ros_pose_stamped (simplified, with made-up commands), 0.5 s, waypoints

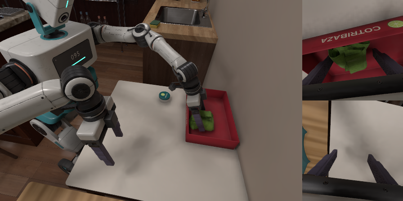R 478 -241 127, 17 5 -98, -28 96 0, 90. L 723 94 29, 44 7 -90, -15 99 0, 116. Base. Camera 673 -439 595, -26 67 -70, 92 40 4
right_pose: {position: {x: 0.4778, y: -0.2410, z: 0.1266}, orientation: {x: -0.140, y: 0.986, z: 0.013, w: 0.086}}
right_gripper: {position: 0.0902}
left_pose: {position: {x: 0.7234, y: 0.0944, z: 0.0287}, orientation: {x: -0.074, y: 0.971, z: 0.018, w: 0.226}}
left_gripper: {position: 0.1163}
base: {forward: 0.0000, left: 0.0000, turn_left: 0.000}

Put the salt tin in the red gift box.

left_pose: {position: {x: 0.6820, y: 0.0970, z: 0.0986}, orientation: {x: -0.079, y: 0.972, z: 0.015, w: 0.223}}
left_gripper: {position: 0.0903}
